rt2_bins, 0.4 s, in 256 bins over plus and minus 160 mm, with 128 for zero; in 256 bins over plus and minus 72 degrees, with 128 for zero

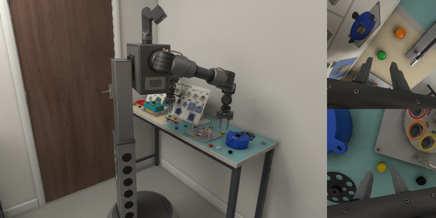R 578 -107 53, 0 0 -100, -74 68 0, 39. L 343 347 64, 1 0 -100, -74 -67 -1, 40. Base. Camera -311 -1300 639, 32 90 -30, 94 -34 1

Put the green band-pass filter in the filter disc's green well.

0 129 129 105 128 128 128 165 128 128 128 128 128 128 163 128 128 128
